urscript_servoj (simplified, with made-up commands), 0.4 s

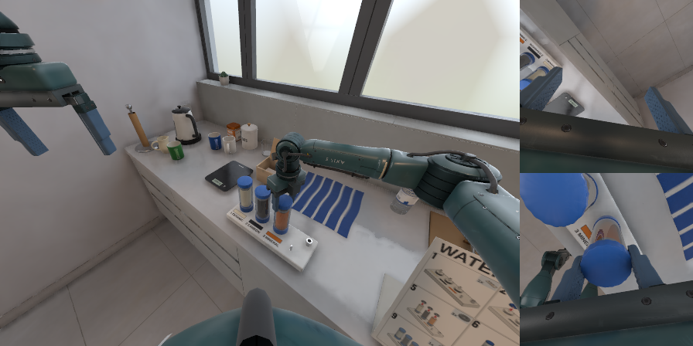R joints 83 24 -90 85 -95 87 30, 498 -84 174, -1 0 -100, 52 -85 -1, 56. L joints 143 61 -114 104 -61 107 -138, 380 316 453, 0 0 -100, 0 100 0, 110. Torso joints 460. Base. Camera 116 -1 601, 79 -1 -62, -1 -100 0
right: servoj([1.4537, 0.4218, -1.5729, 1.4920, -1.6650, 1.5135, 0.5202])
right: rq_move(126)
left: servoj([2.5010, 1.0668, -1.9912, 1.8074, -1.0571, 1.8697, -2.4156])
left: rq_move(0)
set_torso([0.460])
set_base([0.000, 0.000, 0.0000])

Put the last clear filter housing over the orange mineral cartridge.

right: servoj([1.4486, 0.4155, -1.5587, 1.4941, -1.6831, 1.5355, 1.4482])
right: rq_move(149)
left: servoj([2.5029, 1.0678, -1.9904, 1.8072, -1.0563, 1.8717, -2.4161])
set_base([0.000, 0.000, 0.0002])
